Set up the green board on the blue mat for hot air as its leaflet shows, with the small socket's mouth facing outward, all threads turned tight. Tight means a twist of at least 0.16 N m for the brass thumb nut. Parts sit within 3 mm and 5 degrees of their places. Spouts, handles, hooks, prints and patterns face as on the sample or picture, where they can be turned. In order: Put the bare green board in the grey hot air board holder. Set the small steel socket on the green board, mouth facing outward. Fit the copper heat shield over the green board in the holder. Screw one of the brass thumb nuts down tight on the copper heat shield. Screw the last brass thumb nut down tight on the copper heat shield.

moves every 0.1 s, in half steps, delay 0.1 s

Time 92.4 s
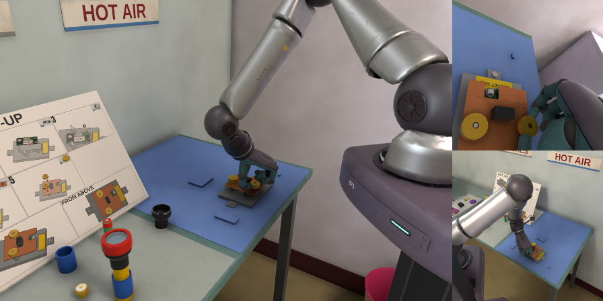C524 R521613443500600500587500549010t517529606i518564608m506545566r490541559l478541553e548491444

hold
hold
hold
R503498501t500501500i500497499
R504498505t500501500i500499500
R511500513t500498500i500502500e513502506
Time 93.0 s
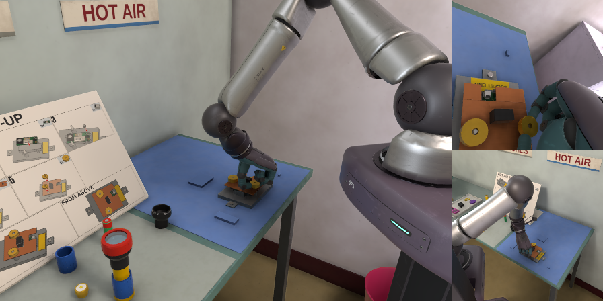C524 R521613443500600499590501543010t518529607i518564608m506545566r490542558l478541553e548492444

R513500521e515502508
R497500530e509508508
R478500535e496512506
R470500512e484514501
R472500479m500499502r500500502l500500501e478508497
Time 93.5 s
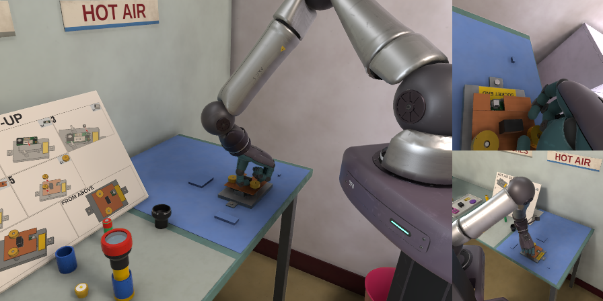C524 R520613448500600499590501543013t518527607i518566608m506545566r490542558l478541553e550493445

R492500450m500499505e480502492
R514498439m500500506r500497504l501497503e489494491
R535498445m500500505r500498504l501498503
R544500454l500499504
R541500489i500494498r500500502l500500502
